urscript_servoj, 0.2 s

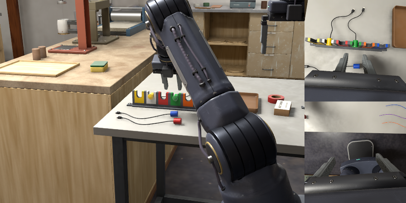R joints -58 33 -12 65 -7 97 47, 370 73 286, 0 0 -100, 0 -100 0, 110. L joints 22 34 9 68 -15 48 -20, 638 396 102, 46 -6 -89, -12 -99 1, 38. Torso joints 448. Camera -655 262 476, 94 15 -31, 15 -99 -1
servoj([-1.0081, 0.5674, -0.2039, 1.1430, -0.1283, 1.6999, 0.8214]) # right
rq_move(0) # right
servoj([0.3774, 0.5997, 0.1497, 1.1872, -0.2694, 0.8348, -0.3502]) # left
rq_move(168) # left
set_torso([0.448])

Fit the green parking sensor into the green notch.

servoj([-1.0075, 0.5682, -0.2039, 1.1419, -0.1283, 1.6998, 0.8208]) # right
servoj([0.3770, 0.5301, 0.1559, 1.2017, -0.2577, 0.8926, -0.3564]) # left
